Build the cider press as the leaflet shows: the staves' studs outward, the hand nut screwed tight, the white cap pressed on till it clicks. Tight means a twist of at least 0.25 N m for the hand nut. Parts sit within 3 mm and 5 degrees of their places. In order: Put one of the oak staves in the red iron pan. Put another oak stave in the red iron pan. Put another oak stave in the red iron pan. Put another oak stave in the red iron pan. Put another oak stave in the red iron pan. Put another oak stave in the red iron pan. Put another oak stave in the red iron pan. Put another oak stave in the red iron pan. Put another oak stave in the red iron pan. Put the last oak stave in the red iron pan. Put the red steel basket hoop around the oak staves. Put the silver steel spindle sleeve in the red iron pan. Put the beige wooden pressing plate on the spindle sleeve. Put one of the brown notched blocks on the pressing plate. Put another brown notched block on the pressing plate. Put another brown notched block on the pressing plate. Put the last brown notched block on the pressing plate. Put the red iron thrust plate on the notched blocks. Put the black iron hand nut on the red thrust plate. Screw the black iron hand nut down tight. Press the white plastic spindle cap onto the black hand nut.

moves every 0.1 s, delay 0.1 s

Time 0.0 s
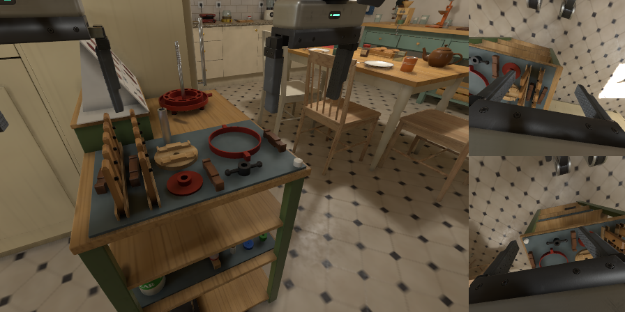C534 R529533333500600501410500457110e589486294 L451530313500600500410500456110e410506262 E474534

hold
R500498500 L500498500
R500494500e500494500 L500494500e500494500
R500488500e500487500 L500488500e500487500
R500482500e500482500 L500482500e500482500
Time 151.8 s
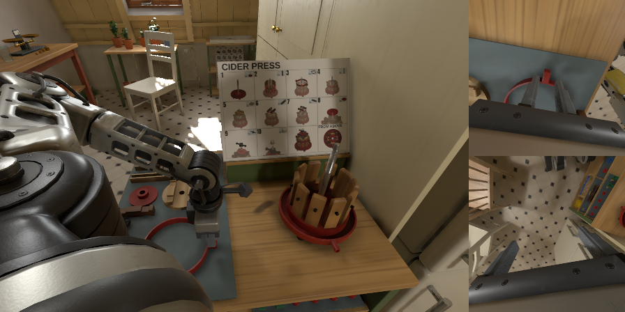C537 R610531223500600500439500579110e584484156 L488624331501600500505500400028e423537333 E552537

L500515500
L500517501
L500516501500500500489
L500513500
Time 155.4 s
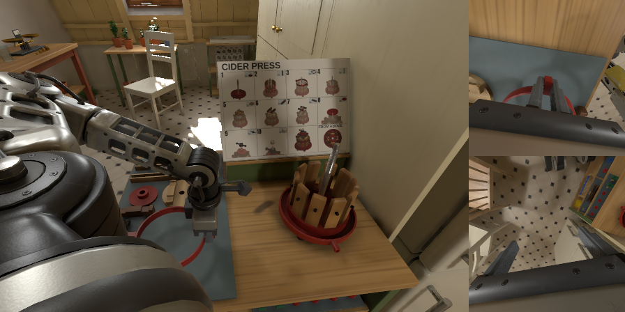C537 R610531223500600500439500579110e584484156 L487621331500600500501500400014e422536332 E552537

L501485501500513501500
L501482501500516501500
L501480500500518501500
L502478501500520501500
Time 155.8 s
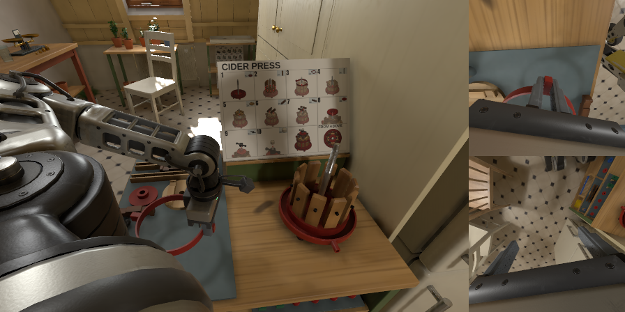C537 R610531223500600500439500579110e584484156 L487614331500600500479500402014e420536330 E552537

L503476502500521501500
L504476502500521501500
L505476502500521501500
L506476502500522501500
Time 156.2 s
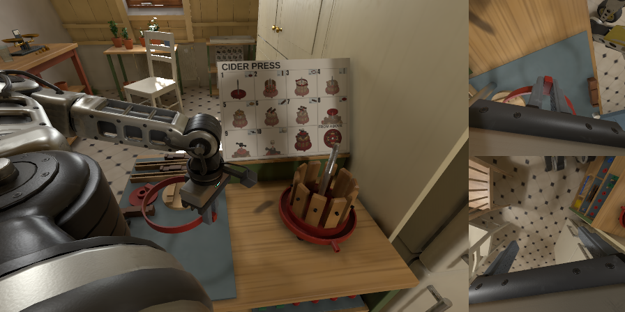C537 R610531223500600500439500579110e584484156 L489604332500600500449500414014e418536328 E552537

L507477503500522501500
L508477504501522501500
L509478504501522501500
L510478504501521501500
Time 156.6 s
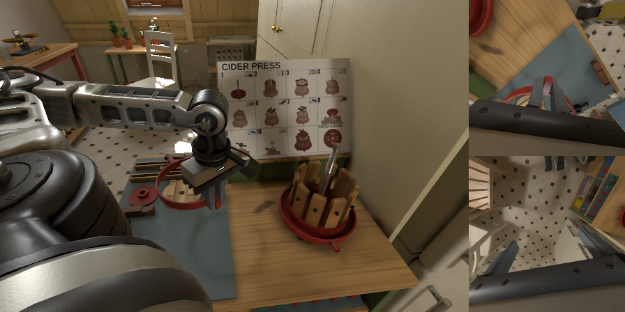C537 R610531223500600500439500579110e584484156 L492594333499600500422500437014e420535330 E552537

L510478505500521501500
L511479505500522500500
L512480505501522500500
L513480505501521501500
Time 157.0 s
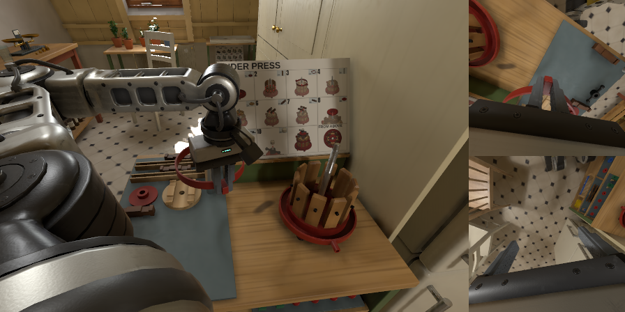C537 R610531223500600500439500579110e584484156 L497585335500600499406500467014e424534334 E552537

L514480506501521501500
L515482507501521500500
L516483507501521500500
L516483507502522500500
